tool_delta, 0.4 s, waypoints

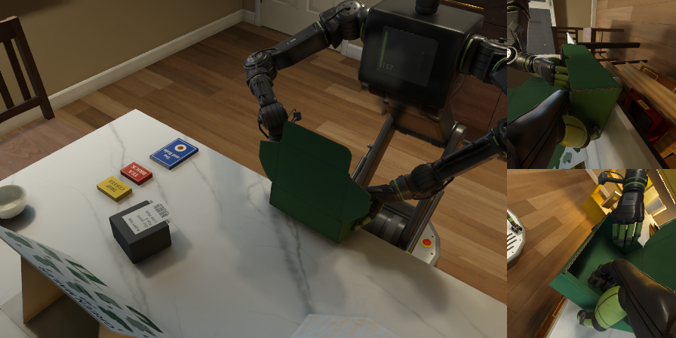R 117 932 1041, -17 98 -5, 78 10 -62, 50, tips 15 14 124, 21 79 125, 4 79 126, -12 79 121, -28 82 109. L 264 926 893, -52 65 -56, 73 1 -68, 4, tips 18 -42 123, 20 -61 123, 5 -61 124, -12 -61 121, -27 -61 109. Base. Camera 1713, 0 64 77, 100 -1 0

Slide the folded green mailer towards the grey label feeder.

R502501498500500500500t500499500i500500500m500500500r500500500l500500500 L500500497500500500496t498475488i501508498m500507497r501503499l500500500 B515497500
